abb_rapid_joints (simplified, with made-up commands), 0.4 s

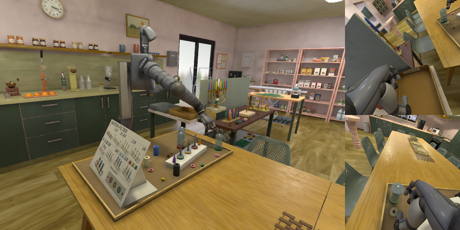R joints 55 53 -90 101 22 -81 149, 532 -336 908, 35 11 -93, 24 -97 -3, 28, tips 16 17 107, 16 77 108, 6 43 74, -10 40 66, -22 39 59. L joints 4 32 11 117 51 -88 -21, 460 320 1018, 0 0 -100, -86 51 0, 28, tips 16 -17 107, 16 -77 108, 6 -44 74, -10 -41 66, -21 -39 59. Torso joints 838. Base. Camera 55 -1550 1361, 14 95 -27, 99 -14 3
T_ROB_R: MoveAbsJ [54.7,53.2,-89.9,101.4,22.5,-81.3,148.7], v10, fine, tool0;
T_ROB_R: g_MoveTo 27.9;
T_ROB_R: Set_thumb [16.2,16.9,106.6];
T_ROB_R: Set_index [16.4,76.5,107.7];
T_ROB_R: Set_middle [6.2,43.1,74.2];
T_ROB_R: Set_ring [-10.1,40.1,66.1];
T_ROB_R: Set_little [-21.6,39.3,59.5];
T_ROB_L: MoveAbsJ [3.7,31.9,11.5,116.7,51.3,-87.9,-20.7], v10, fine, tool0;
T_ROB_L: g_MoveTo 28.3;
T_ROB_L: Set_thumb [16.4,-17.1,106.5];
T_ROB_L: Set_index [16.1,-77.2,107.7];
T_ROB_L: Set_middle [6.2,-43.5,74.1];
T_ROB_L: Set_ring [-9.8,-40.5,66.1];
T_ROB_L: Set_little [-21.0,-39.3,59.4];
Set_torso [837.9];
Set_base [0.0,0.0,0.0];

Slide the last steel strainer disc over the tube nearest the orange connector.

T_ROB_R: MoveAbsJ [49.4,43.6,-88.7,84.9,23.8,-79.2,160.5], v200, fine, tool0;
T_ROB_R: g_MoveTo 28.1;
T_ROB_R: Set_thumb [16.4,16.7,107.0];
T_ROB_R: Set_index [16.4,76.7,107.8];
T_ROB_R: Set_middle [6.2,43.1,73.5];
T_ROB_R: Set_ring [-10.1,40.2,66.0];
T_ROB_R: Set_little [-20.9,39.3,58.7];
T_ROB_L: MoveAbsJ [3.6,31.9,11.5,116.7,51.3,-87.8,-20.8], v10, fine, tool0;
T_ROB_L: g_MoveTo 28.1;
T_ROB_L: Set_thumb [16.4,-16.7,106.3];
T_ROB_L: Set_index [15.9,-76.5,107.4];
T_ROB_L: Set_middle [6.3,-43.5,73.6];
T_ROB_L: Set_ring [-9.8,-40.6,65.6];
T_ROB_L: Set_little [-20.7,-39.3,59.3];
